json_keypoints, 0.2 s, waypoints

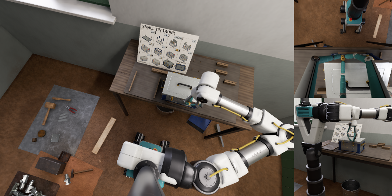R 419 -169 160, -1 1 -100, 50 87 0, 18, tips 0 -15 199, 13 8 199, -14 8 199. Base. Camera 43 8 1049, 34 11 -93, 29 -96 0
{"arm": {"points": [420.3, -170.3, 279.8, 409.2, -185.3, 159.7, 428.3, -152.1, 159.9], "thumb": [0.0, -15.5, 199.2], "index": [13.2, 7.5, 198.9], "middle": [-13.9, 7.9, 199.1]}, "base": [0.0, 0.0, 0.000]}

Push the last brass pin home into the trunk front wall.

{"arm": {"points": [419.9, -169.8, 274.6, 408.7, -185.0, 154.6, 427.9, -151.6, 154.8], "thumb": [0.0, -15.3, 199.5], "index": [13.2, 7.7, 198.9], "middle": [-14.1, 8.2, 199.2]}, "base": [0.1, 0.0, 0.000]}
